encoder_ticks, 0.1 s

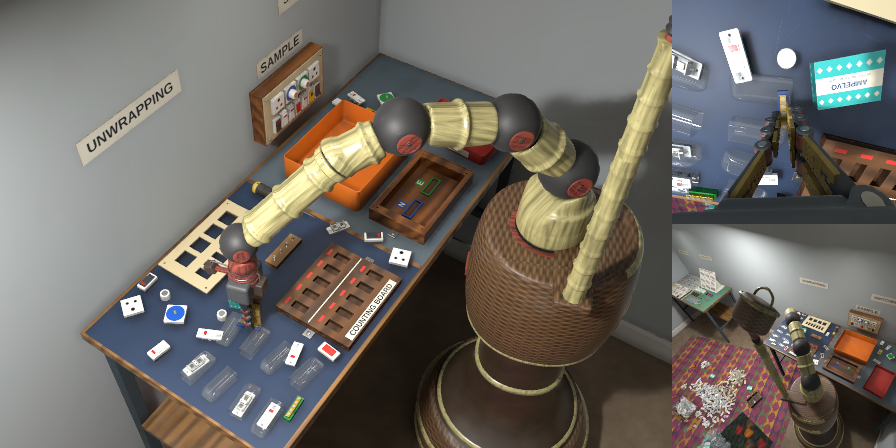R joints -26 45 26 62 1 47 -151, 675 324 31, 0 1 -100, -6 -100 -1, 8. Torso joints 257. Base. Camera 248 1228 1474, 16 -64 -75, -97 -24 0
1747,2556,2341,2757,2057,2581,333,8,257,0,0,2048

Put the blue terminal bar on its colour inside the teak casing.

1748,2540,2337,2764,2056,2594,333,0,257,0,0,2048
